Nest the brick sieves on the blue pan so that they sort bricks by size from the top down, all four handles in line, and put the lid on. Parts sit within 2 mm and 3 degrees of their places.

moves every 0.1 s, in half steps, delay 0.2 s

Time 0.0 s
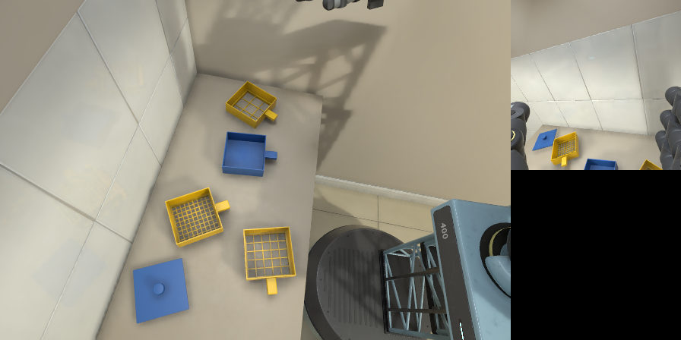C564 R537587398404516476482533593152t500408676i530590678m500590678r470590678e635501333

hold
R495502494502500499500t500501500
R486508483504498495500t500503502i500498501m500498501r500498501
R469518461506496488500t500501500i500499500m500499500r500499500
R453532440509492483500t500502500
R440542423511490479500t500505502i500498501m500498501r500498501
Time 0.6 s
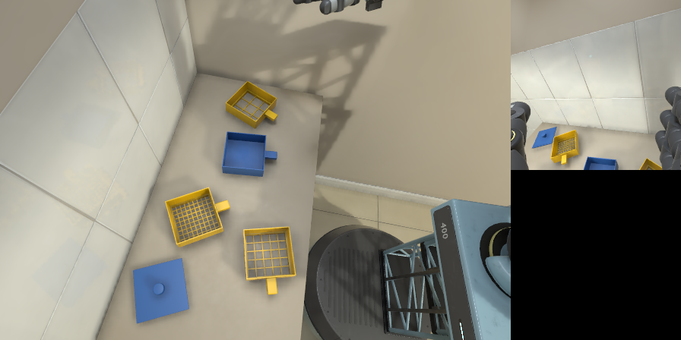C564 R535588395405519475482532593152t500409677i530590679m500590679r470590679e635501332

R435550416514490476500t500509503i500496502m500496502r500496502
R432556413516490475500t500499500i500501500m500501500r500501500
R432558413516490475500t500501500i500499500m500499500r500499500
R434562415515490473500t500503501i500498500m500498500r500498500
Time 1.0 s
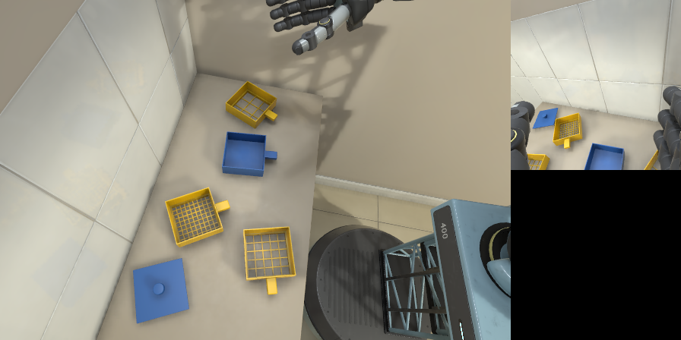C564 R522598379411536471480526594149t500414679i530587680m500587680r470587680e629497325

R436564415516492475500t500507502i500496501m500496501r500496501
R438568417514492476500
R437570420514490476500t500494497i500502499m500502499r500502499
R438574424516490478500t500494498
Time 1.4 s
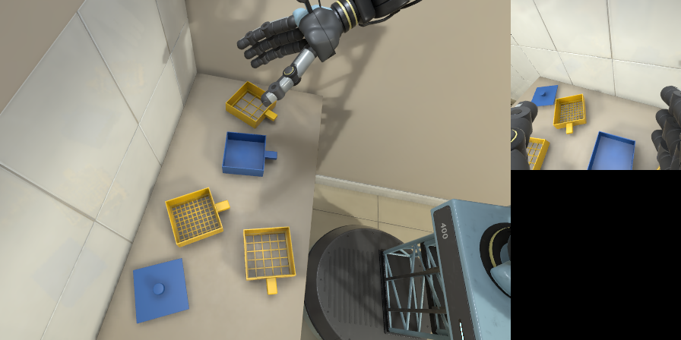C564 R508612360421554471478520596145t500417679i530585680m500585680r470585680e620496319

R440574423516492478500t500499500i500500499m500500499r500500499
R441576421516492478500t500496498i500502499m500502499r500502499
R441578424515492481500i500501499m500501499r500501499
R443578427515492481500i500502499m500502499r500502499
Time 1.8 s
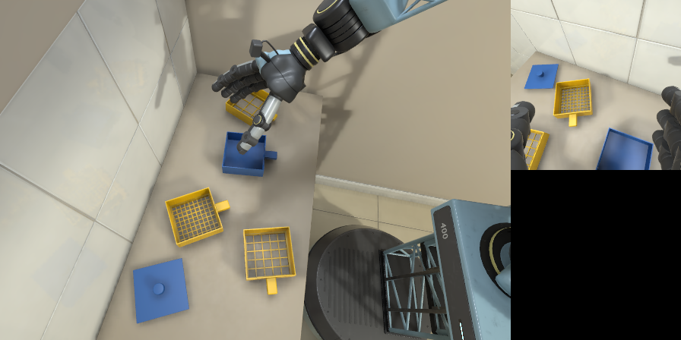C564 R495629344433569472474514596149t500414678i530586679m500586679r470586679e609498318

R447578432514492482500
R450578433514492482500e430532504
R451578434514494482500e431538508
R451576437513494485500e423540499
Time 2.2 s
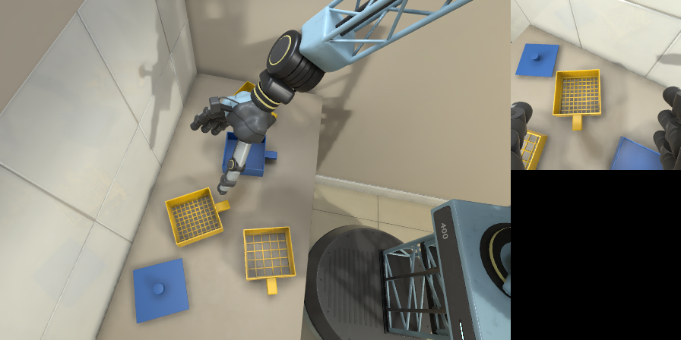C564 R483646328445580475469508595152t500411676i530587678m500587678r470587678e594503318

R452576438513494485500e415540482
R457570445513494487500e415536465
R464560454511496489500e422530452
R475544464508496491500e439524454
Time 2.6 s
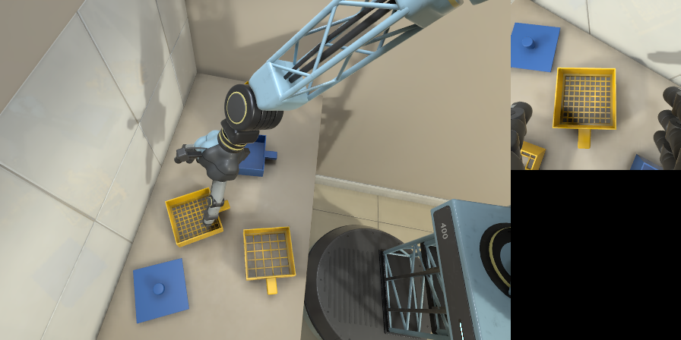C564 R473663315457588481465503594152t500411676i530587678m500587678r470587678e577512318

R483530478505498494500
R493514491503500498500
R499506496
hold
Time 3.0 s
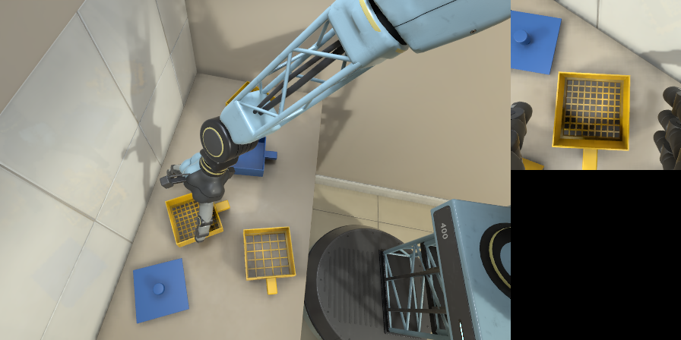C564 R468672308462591484463501593152t500411676i530587678m500587678r470587678e564517309

R500500500
hold
R500508500t500503500i500497500m500497500r500497500
R498524497t500503501i500498501m500498501r500498501
R498546497t500501500i500499500m500499500r500499500
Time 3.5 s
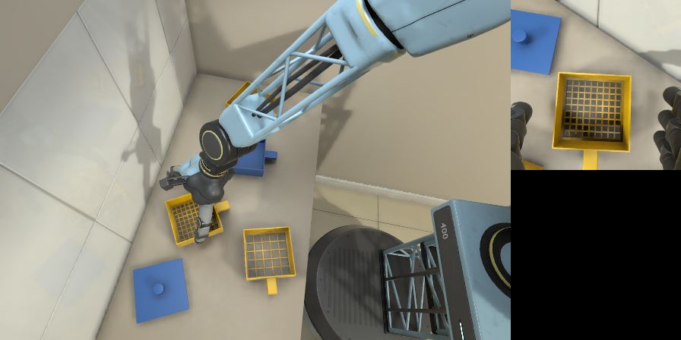C564 R468673308462591485463500593152t500411676i530587678m500587678r470587678e563517309

R499562498
R500566500t500504501i500497500m500497500r500497500
R500558500t500500499i500499500m500499500r500499500
R500544500t500501500
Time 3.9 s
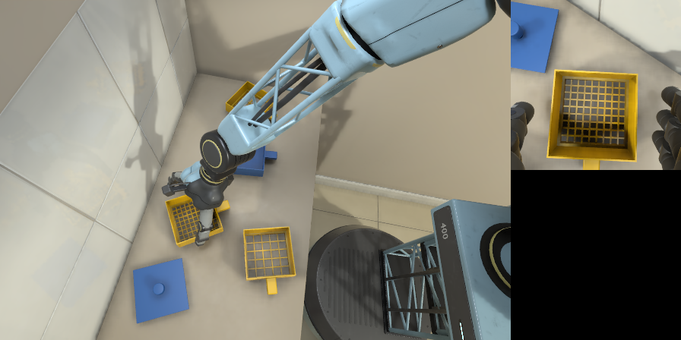C564 R467682307462591485463500593150t500413677i530586678m500586678r470586678e558523313

R501528502t500504501i500498501m500498501r500498501
R500514500t500501500i500500499m500500499r500500499
Rt500504501i500498500m500498500r500498500
Rt500498499i500501499m500501499r500501499
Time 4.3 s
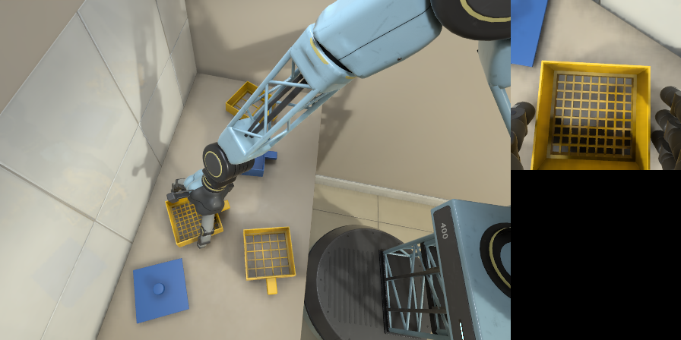C564 R467692308462591485463500593147t500414677i530584679m500584679r470584679e554530318

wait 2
Rt500502499i500497500m500497500r500497500
Rt500506499i500493500m500493500r500493500
Rt500510500i500490500m500490500r500490500
Rt500507500i500499500m500499500r500499500
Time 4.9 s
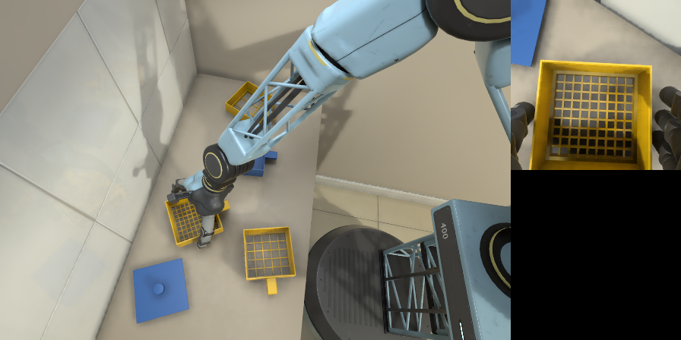C564 R467692307462591485463500593143t500416676i530582678m500582678r470582678e554531318

Rt500502501i500500501m500500501r500500501
Rt500505502i500498501m500498501r500498501
Rt500508502i500494501m500494501r500494501
hold
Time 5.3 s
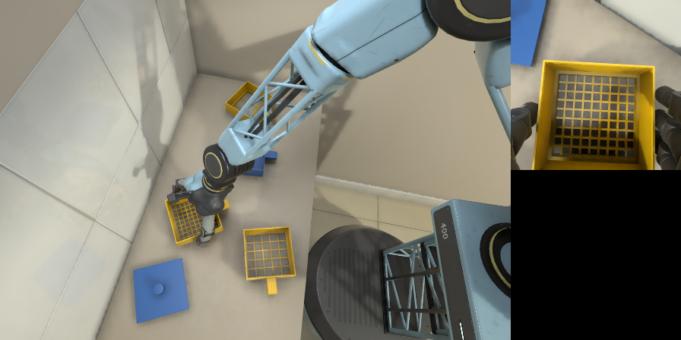C564 R467692307462591485463500593132t500422676i530578679m500578679r470578679e554531318

Rt500498499i500502499m500502499r500502499
Rt500501500i500501500m500501500r500501500
Rt500506500i500498500m500498500r500498500
Rt500509501i500496501m500496501r500496501
R502494503
R505480506t500508501i500494501m500494501r500494501
R515462519500504500500
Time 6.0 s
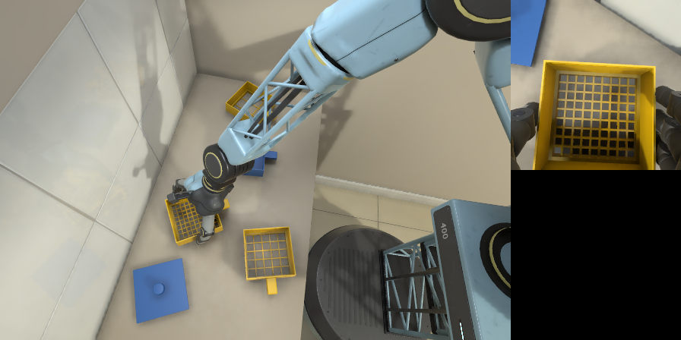C564 R467692307462591485463500593126t500426677i530576678m500575679r470575679e554531318

R527442538500508500500
R540434558500512500500
R549434573500518500500
R554440579499520498500
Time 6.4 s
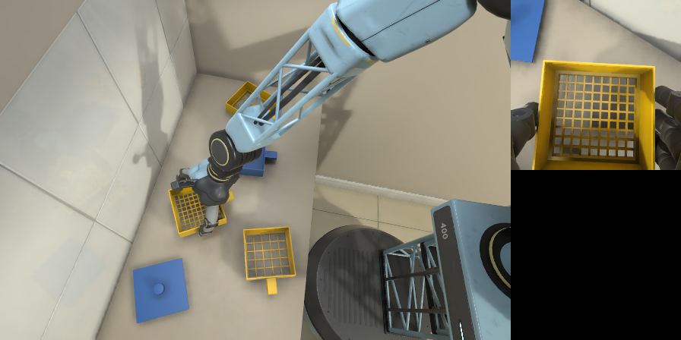C564 R471683313461591486467500594126t500425677i530575679m500575679r470574679e560525318

R558448584499522498500
R559454589502522499500
R560460590500522500500
R560468590500522500500
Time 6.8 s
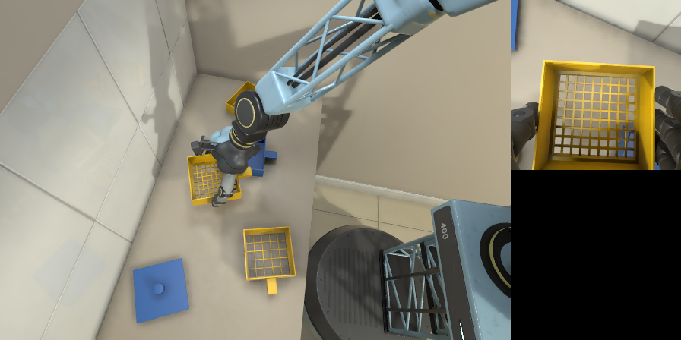C564 R483671331460591492482500598126t500425677i530575679m500575679r470574679e573514318

R563478593500522500500
R556490585500520497500
R549502573500516497500
R536512553500512500500
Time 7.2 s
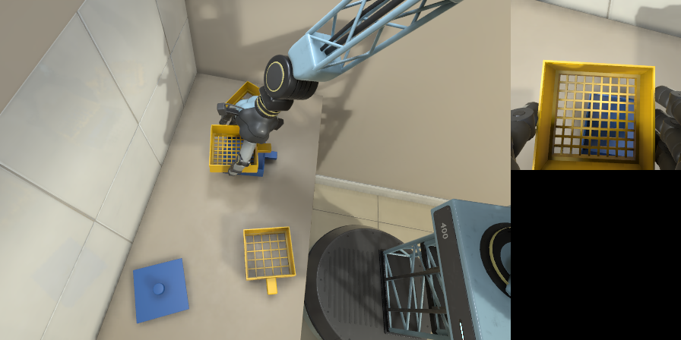C564 R496665351459591499498500600126t500425677i530575679m500575679r470574679e585509321

R523516533500508500500
R512512516502506499500
R502506503
hold
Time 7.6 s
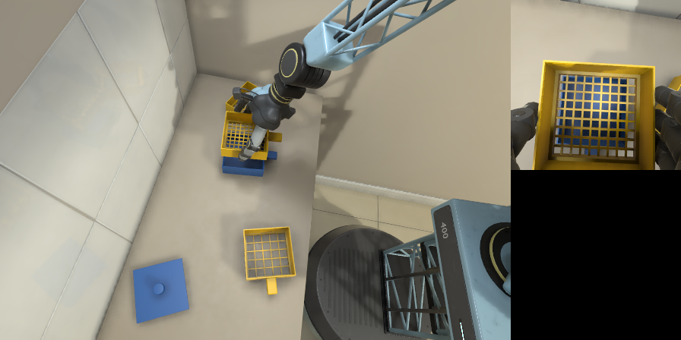C564 R503667362459591502506501600126t500425677i530575679m500575679r470574679e589509326

hold
hold
R500498497
R501498494
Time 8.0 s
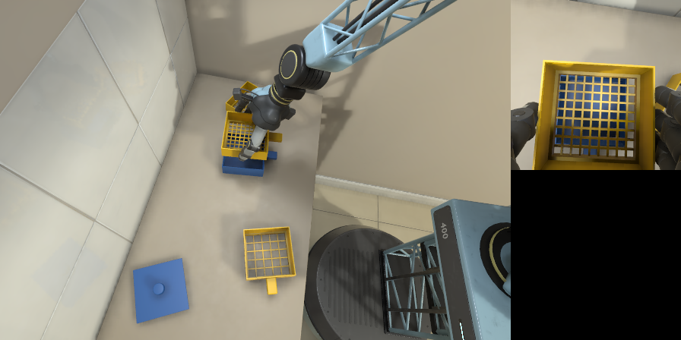C564 R503667362460591503507500600126t500425677i530575679m500575679r470574679e588510326

R501500494
R501500494
R500500497
hold
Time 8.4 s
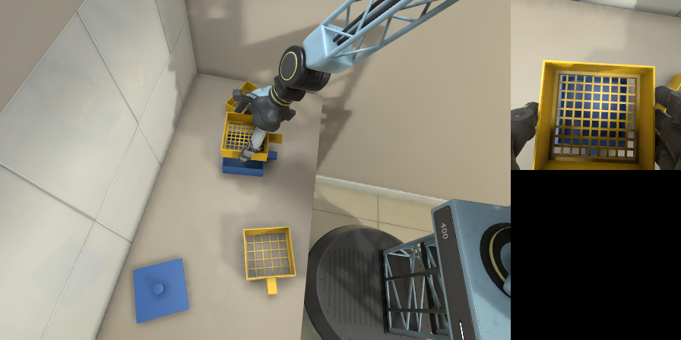C564 R503667361460591503507500600126t500425677i530575679m500575679r470574679e588509326

hold
R499512498
R497526500
R497538500
R498542497
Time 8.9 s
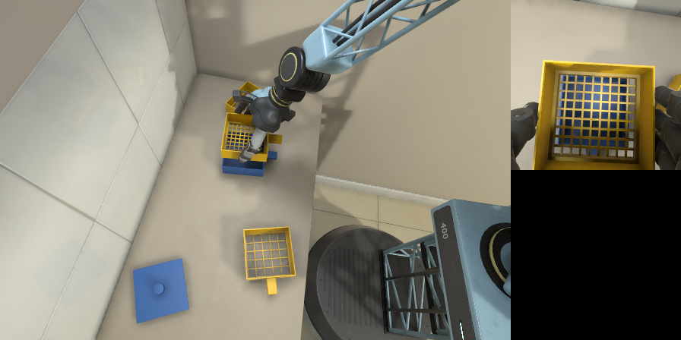C564 R503668360460591503507500600126t500425677i530575679m500575679r470574679e588510326

R500538497500498500500
R500530500
R500522500
R500516500
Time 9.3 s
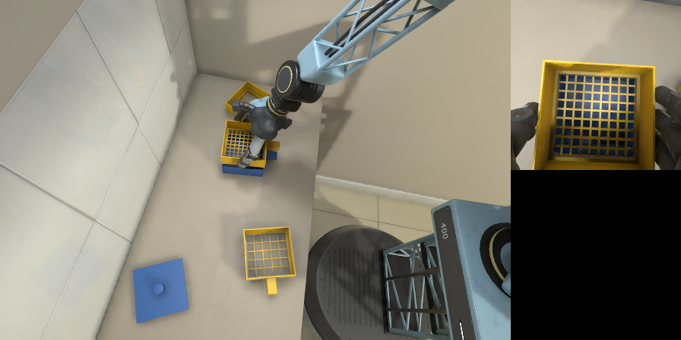C564 R502677360460592503507500600126t500425677i530575679m500575679r470574679e586515333

R500512500
R500510500
hold
hold
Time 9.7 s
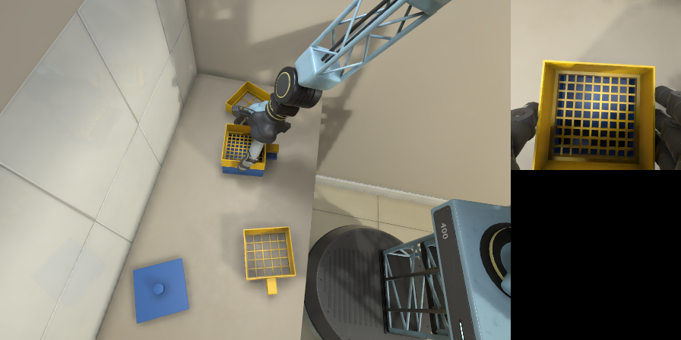C564 R502681360460592502506500600126t500425677i530575679m500575679r470574679e585518337

hold
R500502500t500507501i500497500m500497500r500497500
Rt500502500i500499500m500499500r500499500
Rt500499500i500501500m500501500r500501500
hold
Rt500499500i500501500m500501500r500501500
Rt500499500i500501500m500501500r500501500
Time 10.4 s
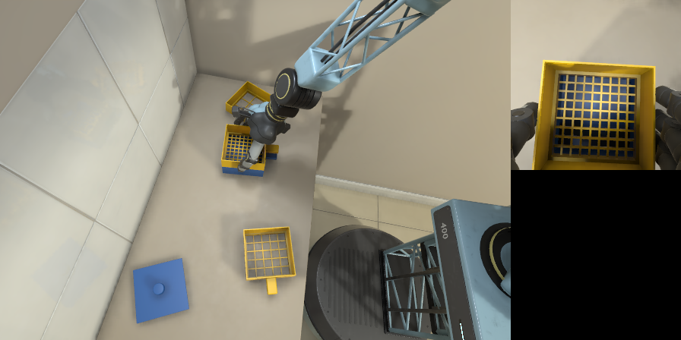C564 R502682360460591503506500600129t500424676i530576678m500576678r470576678e585519338

Rt500498500i500502500m500502500r500502500
hold
R500498500t500498500i500501500m500501500r500501500
R500486500t500495500i500504500m500504500r500504500
R500468500t500492500i500507500m500507500r500507500
R502438499t500491500i500509500m500509500r500509500
R505418491500502500500t500493500
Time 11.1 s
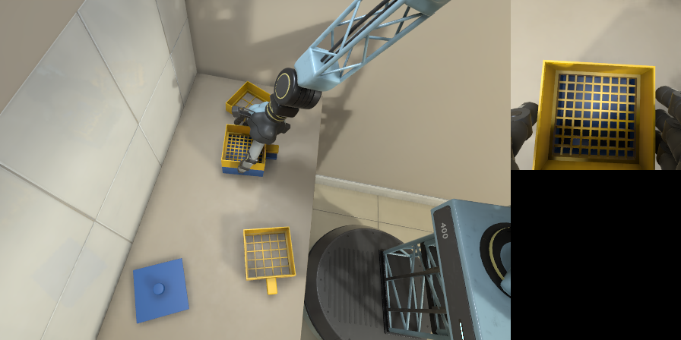C564 R502681360460591502506500600135t500421676i530579678m500578678r470578678e585518337

R521426456500512500500
R537450421500522500500t500498500
R542474404500534500500
R543492403501546502500
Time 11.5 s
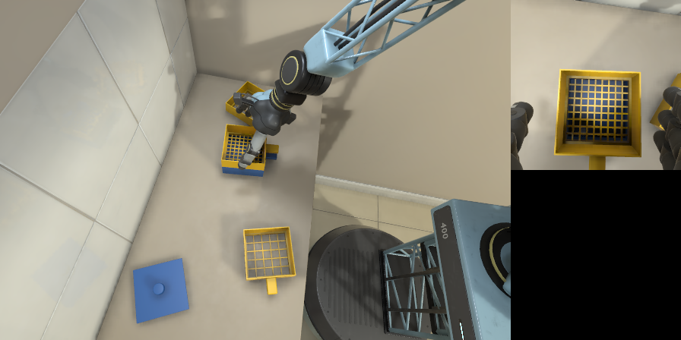C564 R504666357459591504510500599152t500411676i530588678m500588678r470588678e589507323

R542504404501550502500
R543508406501550502500
R539510406501550502500
R536514406501550502500
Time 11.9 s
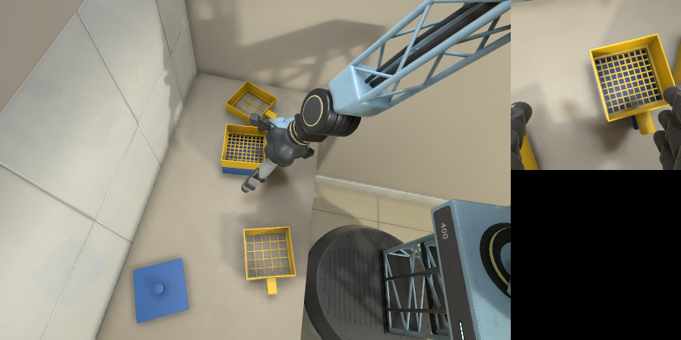C564 R514663336461591517540500592152t500410676i530588678m500588678r470587678e592499308

R535518405502550499500
R532520404502550499500
R526520404503552500500
R522522404503552500500
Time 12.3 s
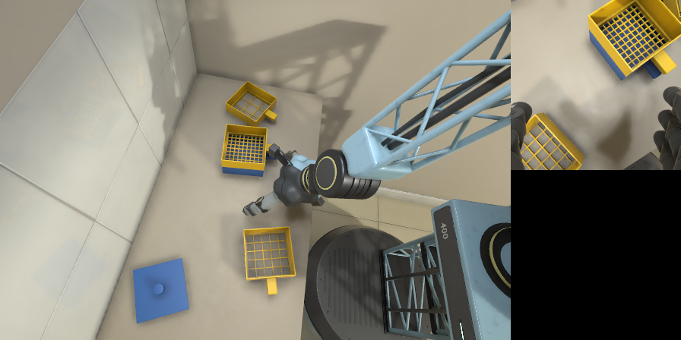C564 R522666316469590531571501570152t500410676i530588678m500588678r470587678e588497295

R512524405503550500500
R499526407502548499500
R480526422502542499500
R466522443502534499500e439540490
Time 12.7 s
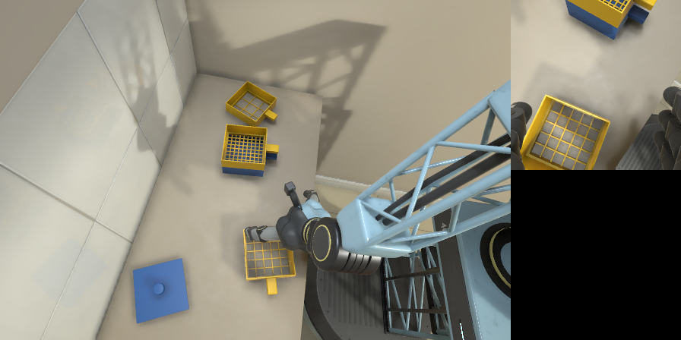C564 R527670296482589542593501538152t500410676i530588678m500588678r470587678e577501284

R465514469500524500500
R474508490500516500500
R486502498
hold
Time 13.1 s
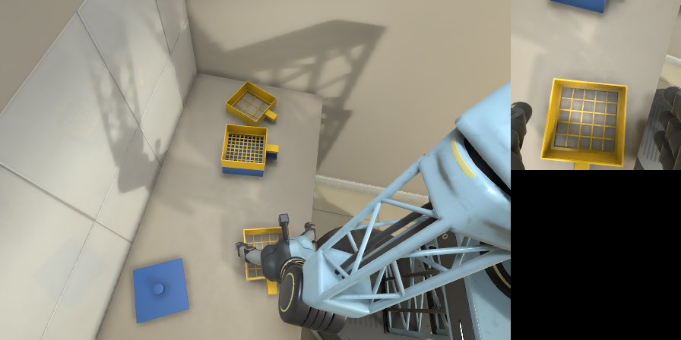C564 R522675283494588546599500512152t500410676i530588678m500588678r470587678e565508280

hold
hold
R497514492t500503500i500497500m500497500r500497500
R493528485t500505500i500495500m500495500r500495500
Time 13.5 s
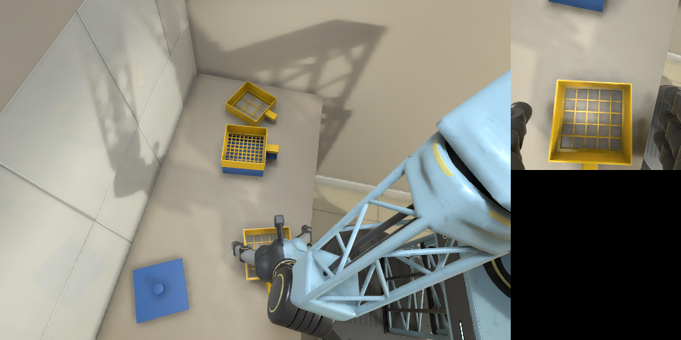C564 R521675283496588547600500509152t500410676i530588678m500588678r470587678e563509281

R495548486
R498560494t500501500i500500501m500500501r500501500
R500560500t500504502i500498501m500499501r500499501
R500548500t500501500i500499500m500499500r500499500
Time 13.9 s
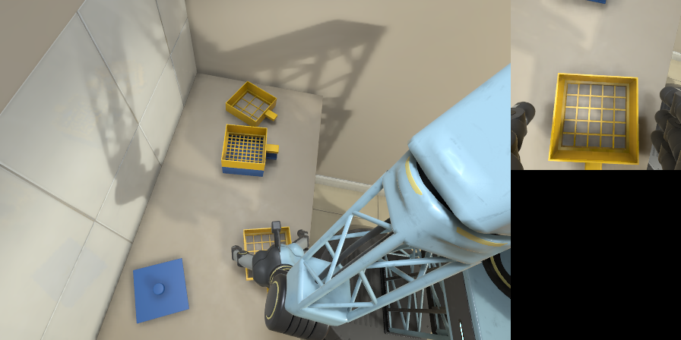C564 R520681281496588547600500509145t500415676i530583678m500583678r470583678e558514279

R502532499t500502501
R500518500t500505501i500498500m500497500r500497500
R500508500t500509502i500496501m500496501r500495501
Rt500498499i500501500m500501500r500501500
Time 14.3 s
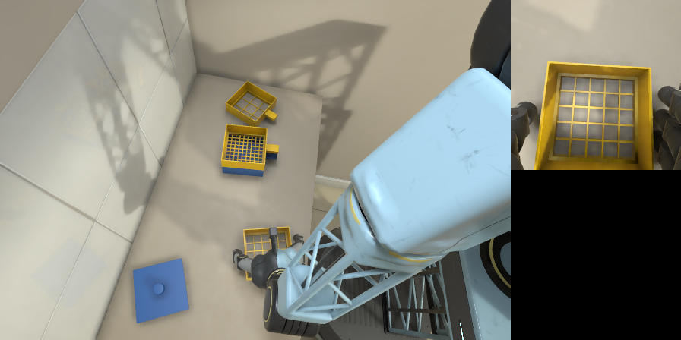C564 R520691281496588547600500509142t500416677i530582679m500582679r470582679e549522278

Rt500501500i500499500m500499500r500499500
Rt500494498i500502499m500502499r500503499
Rt500498498r500501499
Rt500502498i500498499m500498499r500498499
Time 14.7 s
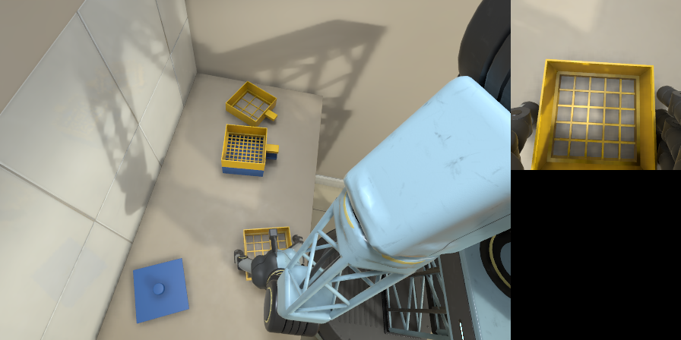C564 R520692281496588546600500509139t500418677i530581679m500581679r470581679e548522278

Rt500507499i500494499m500494499r500493499
Rt500504500i500490500m500491500r500490500
Rt500503500i500495500m500496500r500495500
Ri500496500m500496500r500496500
Rt500501501i500500501m500499500r500499500
Rt500505502i500498501m500497501r500497501
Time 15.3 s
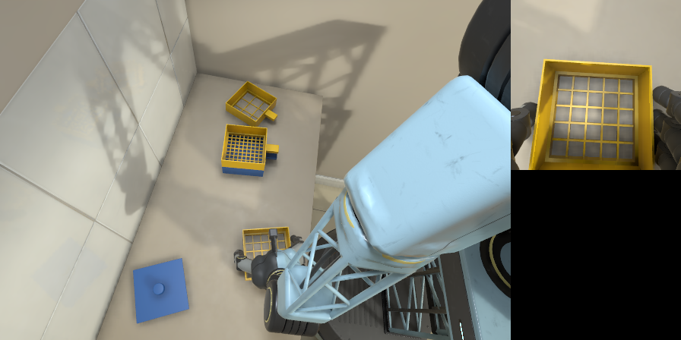C564 R520692281496588546600500509129t500422676i530574678m500574678r470573678e548522278

R501498502t500510502i500496501m500497501r500496501
R499486506t500509502
R499468511500498500500t500510501i500493500m500494500r500494500
R498442530500488500500
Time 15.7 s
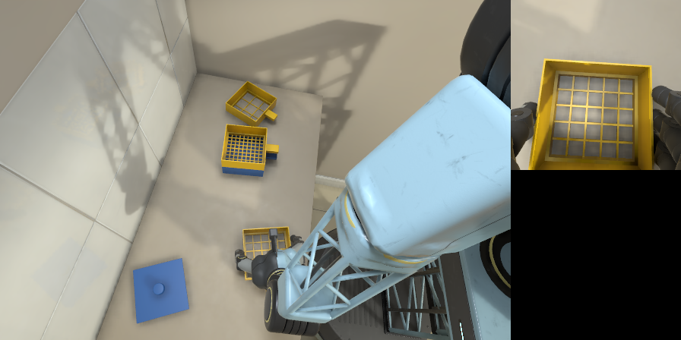C564 R520692281496588546600500509127t500423677i530573679m500573678r470573678e549522278

R498424552499478498500t500510501m500493500
R497422574499464498500t500510501i500496500m500491501r500493501
R496430589500452500500
R494440596498446501500
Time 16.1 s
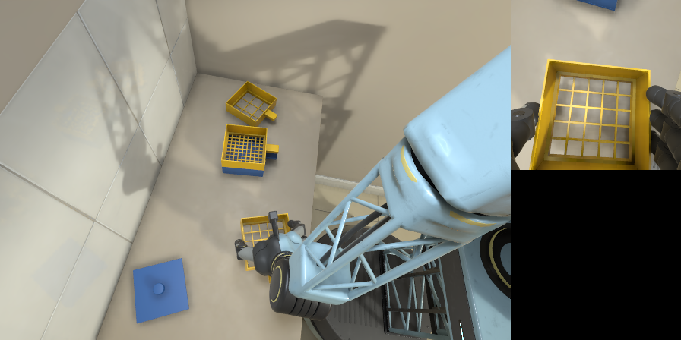C564 R519679289490589545598500521126t500425677i530567679m500574678r470572678e559513282

R493448602498446501500t500507501i500501500m500493501r500494501
R491456606500448500500t500505501i500502500m500494501r500495501
R490462604501448502500t500503501i500503500m500495501r500496501
R488470595501452502500t500502500i500503500r500497501
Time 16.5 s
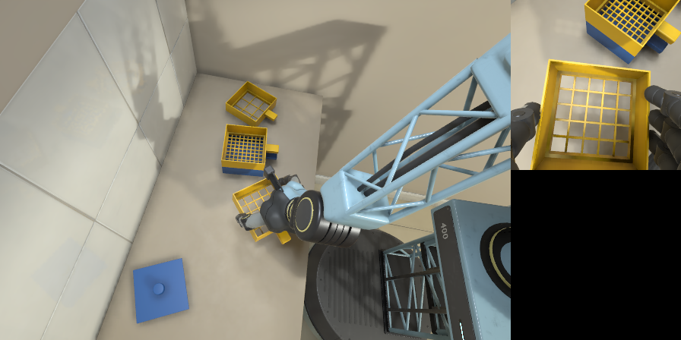C564 R517667310473589538582500558126t500424676i530566679m500574678r470572678e579500289

R488476585500458500500t500501500i500503500m500496501r500498500
R486482577498462501500t500502500m500495501
R486484569498466501500t500505501i500500499r500497500
R487486568500470500500t500507501i500499500m500494501
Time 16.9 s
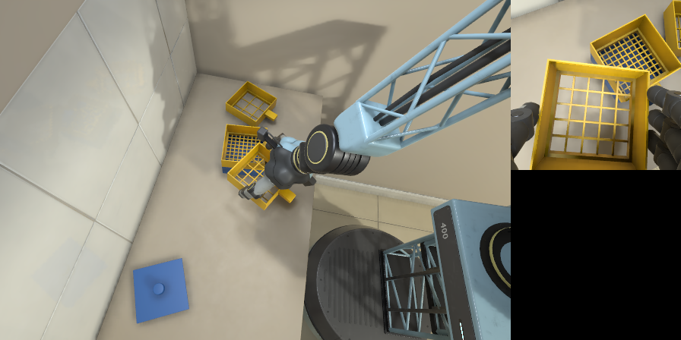C564 R514661330462589527557500582127t500423676i530569679m500573678r470571678e590497298

R483488566501470502500
R479492564500468503500t500507501i500498501m500493501r500496501
R478492570498466501500i500498500
R473494572498466501500
